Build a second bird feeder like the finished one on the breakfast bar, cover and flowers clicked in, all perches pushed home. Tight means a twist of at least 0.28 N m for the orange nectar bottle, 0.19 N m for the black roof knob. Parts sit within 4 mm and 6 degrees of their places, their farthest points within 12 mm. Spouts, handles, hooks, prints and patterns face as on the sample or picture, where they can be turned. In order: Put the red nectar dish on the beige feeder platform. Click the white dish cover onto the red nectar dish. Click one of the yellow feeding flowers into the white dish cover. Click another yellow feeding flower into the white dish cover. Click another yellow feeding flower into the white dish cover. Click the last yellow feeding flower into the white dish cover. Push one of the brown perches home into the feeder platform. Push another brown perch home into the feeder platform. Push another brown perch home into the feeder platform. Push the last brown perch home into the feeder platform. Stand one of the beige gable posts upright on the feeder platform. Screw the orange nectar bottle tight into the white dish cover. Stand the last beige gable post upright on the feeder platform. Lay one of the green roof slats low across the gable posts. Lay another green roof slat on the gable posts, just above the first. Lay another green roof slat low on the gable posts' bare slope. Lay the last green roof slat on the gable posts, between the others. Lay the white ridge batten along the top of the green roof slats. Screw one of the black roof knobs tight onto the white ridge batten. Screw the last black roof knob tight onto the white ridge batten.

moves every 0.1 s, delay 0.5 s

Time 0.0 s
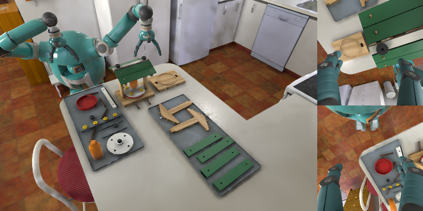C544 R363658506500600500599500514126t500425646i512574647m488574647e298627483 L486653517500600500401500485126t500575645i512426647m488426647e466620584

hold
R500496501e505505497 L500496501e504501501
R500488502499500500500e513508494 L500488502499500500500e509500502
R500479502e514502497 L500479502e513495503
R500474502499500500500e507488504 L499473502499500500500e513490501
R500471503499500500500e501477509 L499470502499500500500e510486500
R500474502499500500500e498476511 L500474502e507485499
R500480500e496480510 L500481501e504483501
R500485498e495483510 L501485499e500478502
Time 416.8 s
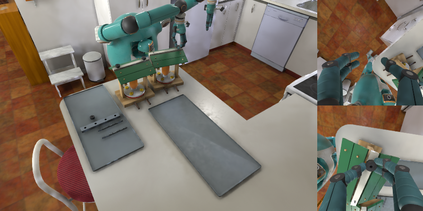C544 R534654542500600500560500420016t500483644i512517646m488516645e466611516 L587641587500600500471500404050t500534646i512467646m488467646e579612654

R501503500500545500500
R501503500500545500500
R501503499500544500500
R501502499500544500500
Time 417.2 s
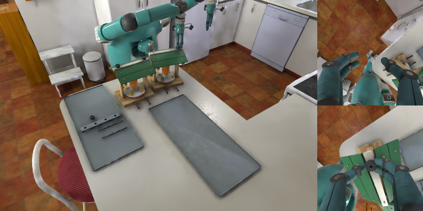C544 R534654542500600500499500400016t500484644i512517646m488516645e465608518 L587641587500600500471500404050t500534646i512467646m488467646e579612654

R500503499500544500500
R500503499500545500500
R500503499500545500500
R500503499500545500500
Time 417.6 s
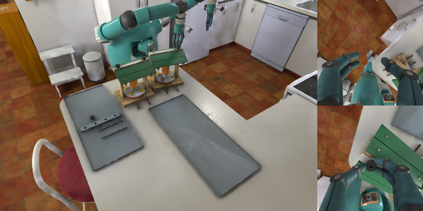C544 R535654542500600500438500422016t500484644i512517646m488516645e464605520 L587641587500600500471500404050t500534646i512467646m488467646e579612654

R500503499500545500500
R500503499500545500500
R500503499500544500500
R500503499499544500500
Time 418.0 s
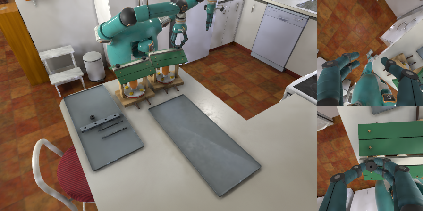C544 R535654542500600500403500476016t500484644i512517646m488516645e464602522 L587641587500600500471500404050t500534646i512467646m488467646e579612654

R499503499499544500500
R499503499500545500500
R499503499500545500500
R499503499499545500500
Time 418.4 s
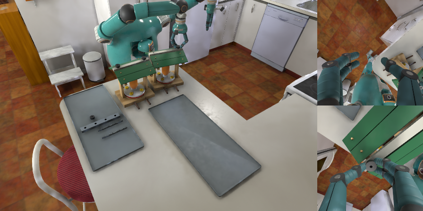C544 R535654542500600500408500540016t500484644i512517646m488516645e463599524 L587641587500600500471500404050t500534646i512467646m488467646e579612654

R499503500499544500500
R499503500500544500500
R499504500500544500500
R499504500499545500500
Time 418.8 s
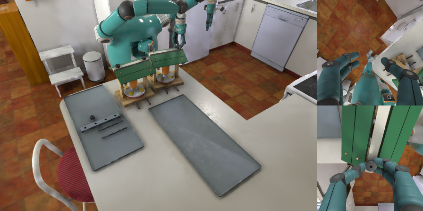C544 R535654541500600500452500588016t500484644i512517646m488515645e462596527 L587641587500600500471500404050t500534646i512467646m488467646e579612654

R499504500499545500500
R499503500500543500500
R499503500500537501500
R500504500500529501500
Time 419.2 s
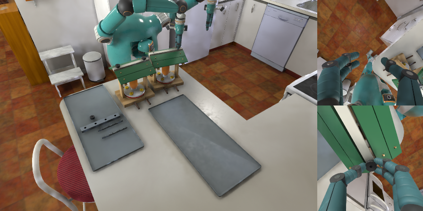C544 R534654541500600500515500599016t500484644i512517646m488516645e461592531 L587641587500600500471500404050t500534646i512467646m488467646e579612654

R500503500499517501500
hold
hold
R500502500t500517492i500484494m500487495
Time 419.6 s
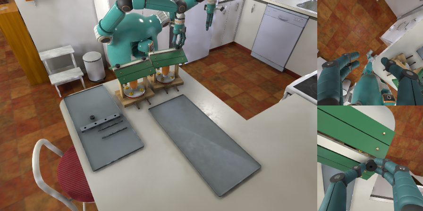C544 R534654542501600500572499569016t500484644i512517646m488516645e460588536 L587641587500600500471500404050t500534646i512467646m488467646e579612654

R500501500500498500500t500506498i500494499m500495499
R500500500500491500500t500499500i500501500m500501500
R499499500500481500500t500498500i500502500m500502500
R500499499500465501500t500498500i500503500m500503500
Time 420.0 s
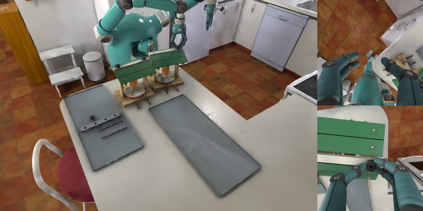C544 R534654542500600500589500546016t500484644i512517646m488515645e460587538 L587641587500600500471500404050t500534646i512467646m488467646e579612654

R501500500500451501500t500497500i500504500m500504500
R501500500501444501500t500493501i500506500m500508501
R501500500501442500500m500509501
R501500500500442500500m500506501
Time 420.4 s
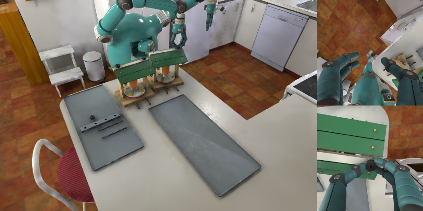C544 R534654542500600500584500554019t500481645i512518646m488517646e460587538 L587641587500600500471500404050t500534646i512467646m488467646e579612654

R501500501500442500500m500502500e503510490
R501501501500443500500t500499500
R501501501500443500500t500499500
R501501500500443501500
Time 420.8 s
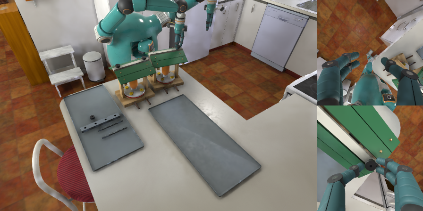C544 R534654542500600500529500596029t500477645i512523646m488522646e461591532 L587641587500600500471500404050t500534646i512467646m488467646e579612654

R501500501500443501500
R501500502501443501500
R501500502501443500500
R500500501500443500500e503509494
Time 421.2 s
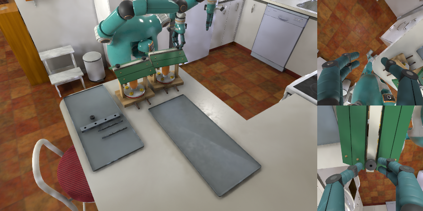C544 R535654542500600500447500585035t500474645i512526646m488526646e461595527 L587641587500600500471500404050t500534646i512467646m488467646e579612654

R499500501500443500500
R500500501500442500500
R500500501500442500500
R499500501500443501500
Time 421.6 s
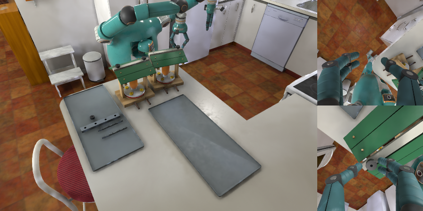C544 R535654542500600500401500516036t500473645i512526646m488526646e463601523 L587641587500600500471500404050t500534646i512467646m488467646e579612654

R499500501500443501500
R499501500500443500500e502507496
R499500500501443500500
R499500500500443500500
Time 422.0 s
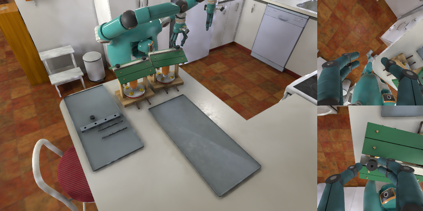C544 R535654542500600500422500437036t500473645i512526646m488526646e465606520 L587641586500600500471500404050t500534646i512467646m488467646e579612654

R499500500500442501500
R499500500500443501500
R500500499500443500500e500502499
R499501499500442500500e498498499
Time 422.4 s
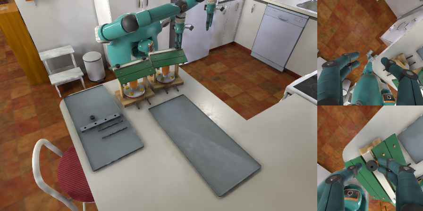C544 R534654542500600500496500400036t500473645i512526646m488526646e466610518 L587641587500600500471500404050t500534646i512467646m488467646e579612654

R499500499500444500500
R500501499501450501500
R501500499500457501500
R500501500500470500500
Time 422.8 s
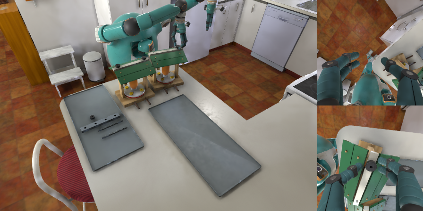C544 R534654542500600500572500430036t500473645i512526646m488526646e467614516 L587641586500600500471500404050t500534646i512467646m488467646e579612654

R500502500500481500500
R500501500500491500500 L500500500
hold
R500500500
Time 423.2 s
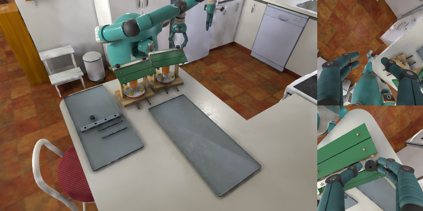C544 R534654542500600500600500501036t500473645i512526646m488526646e467615515 L587641586500600500471500404050t500534646i512467646m488467646e579612654

hold
Rt500504500i500496500m500497500
R499499499t500512500i500488500m500489500
R498499498
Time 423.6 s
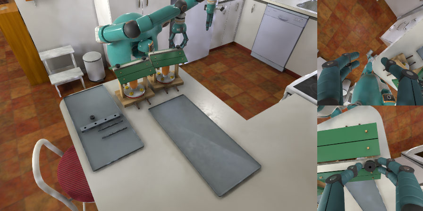C544 R534655542500600500597500525036t500473645i512526646m488526646e468617515 L587641586500600500471500404050t500534646i512467646m488467646e579612654

Rt500503499i500498499m500498499
R499500499t500509495i500494497m500494497
Rt500519490i500486494m500486494
Rt500524488i500481493m500481493
Ri500482493
